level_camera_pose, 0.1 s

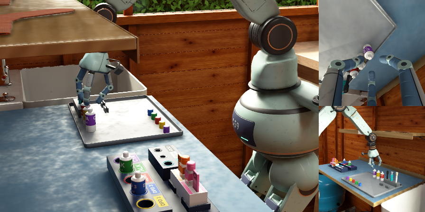R -215 403 1280, -22 97 -7, -88 -23 -41, 42, tips 0 -29 146, 25 14 146, -26 14 146. Base. Camera 512, 0 32 95, 100 1 0
R446601570478597493412477459042t500500500i500500500m500500500 B500500500

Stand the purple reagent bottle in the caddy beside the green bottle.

R446603570478597493412477459042
